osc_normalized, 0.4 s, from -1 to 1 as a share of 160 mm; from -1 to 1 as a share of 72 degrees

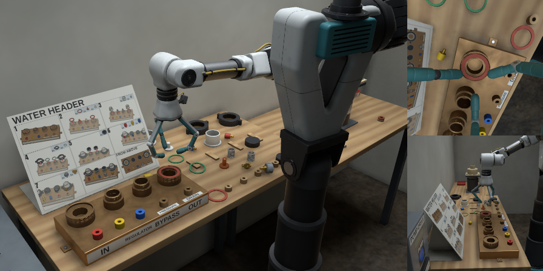R 400 178 123, 0 0 -100, -100 7 0, 46, tips 0 -29 168, 25 15 168, -26 15 168. Base. Camera -590 666 787, 75 -46 -47, -52 -85 1

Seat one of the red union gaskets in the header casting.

[-0.001, 0.005, -0.153, 0.000, 0.000, 0.000, 0.50, 0.000, 0.002, 0.000, -0.006, -0.005, 0.000, 0.001, 0.000, 0.000, 0.000, 0.000, 0.000]
